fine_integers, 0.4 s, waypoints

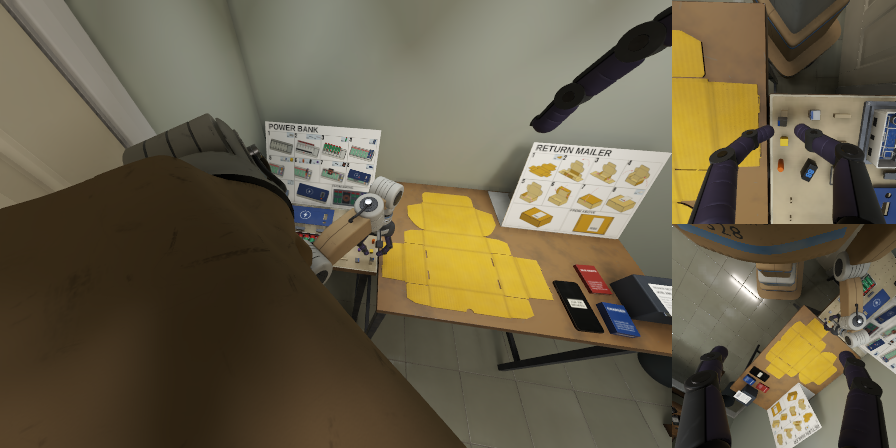R 279 57 600, 0 0 -100, 0 100 0, 126, tips 0 -74 146, 0 74 147. L 338 325 54, -10 -12 -99, -82 58 1, 23, tips 0 20 146, 0 -19 146. Base. Head 60 52. Camera 52 67 684, 30 53 -79, 87 -50 0
27858,5732,59987,3,31411,13,12610,0,-7440,14612,0,7365,14673,33791,32536,5376,13796,-26627,858,2251,0,2006,14577,0,-1904,14631,0,0,0,10469,9160

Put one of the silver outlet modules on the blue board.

27806,5745,59990,3,31409,21,12610,0,-7436,14613,0,7360,14675,33892,32302,1580,12736,-27139,992,2277,0,2064,14609,0,-1990,14661,-4,-8,0,10468,9156
